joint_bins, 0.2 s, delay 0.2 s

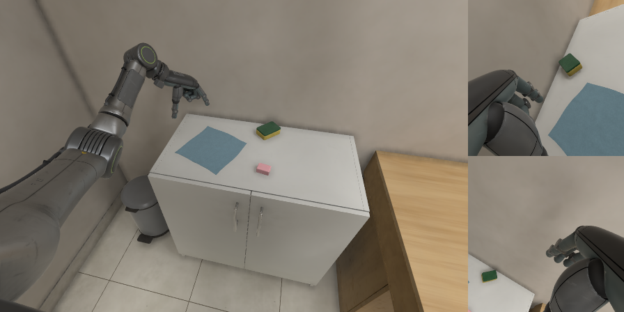R joints 126 14 28 15 -114 20, 710 -35 798, 0 0 -100, 100 0 0, 114, tips 18 -13 147, 25 124 148, 5 125 149, -15 125 145, -33 123 122. L joints 54 31 56 55 -82 -44, 840 345 182, 5 -4 -100, -69 72 -6, 83, tips 18 13 147, 19 -124 147, 7 -52 89, -12 -48 79, -26 -47 71. Torso joints 750. Head 13 45. Camera 138 20 681, 69 15 -71, 22 -98 0

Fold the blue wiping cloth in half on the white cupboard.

128 128 128 128 128 128 255 128 128 128 128 128 128 128 128 128 128 128 128 128 128 128 131 125 125 125 125 125 186 128 128 128 128 128 128 128 128 128 128 128 128 128 128 128 128 128 128
